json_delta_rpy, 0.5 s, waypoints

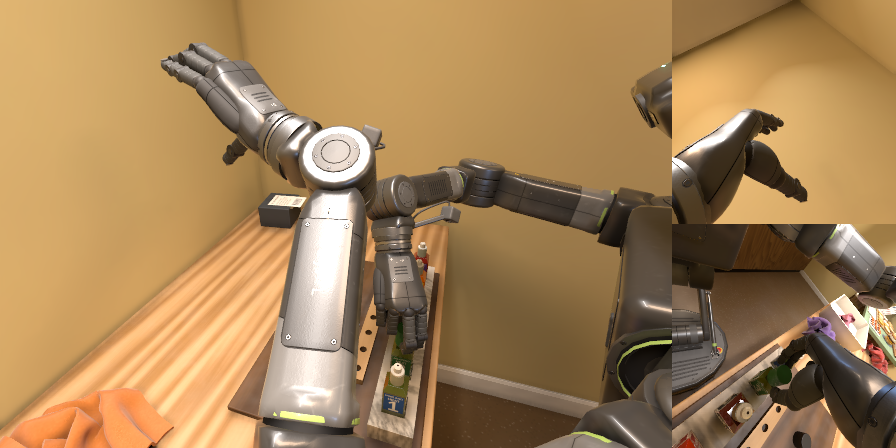R 365 148 139, 1 -1 -100, -68 73 -1, 37, tips 15 21 125, 24 73 125, 6 73 125, -10 40 65, -21 39 59. L 604 275 487, 94 0 -34, -34 0 -94, 96, tips 15 12 123, 21 -106 124, 4 -106 125, -13 -107 122, -28 -104 102. Camera 199 527 574, 55 -68 -49, -78 -62 -2

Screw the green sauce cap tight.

{"right": {"position": {"x": 0.1, "y": 0.5, "z": -0.2}, "rotation": {"roll": -0.1, "pitch": -0.1, "yaw": 52.7}, "grip": 0.28, "thumb": {"thumb_x": 0.0, "thumb_y": 6.3, "thumb_z": 0.0}, "index": {"index_x": 0.0, "index_y": -4.0, "index_z": 0.0}, "middle": {"middle_x": 0.0, "middle_y": -5.0, "middle_z": 0.0}, "ring": {"ring_x": 0.0, "ring_y": -0.3, "ring_z": -0.1}, "little": {"little_x": 0.2, "little_y": 0.0, "little_z": 0.0}}, "left": {"position": {"x": -0.2, "y": 0.0, "z": 0.2}, "rotation": {"roll": -0.1, "pitch": 0.4, "yaw": 0.0}}}
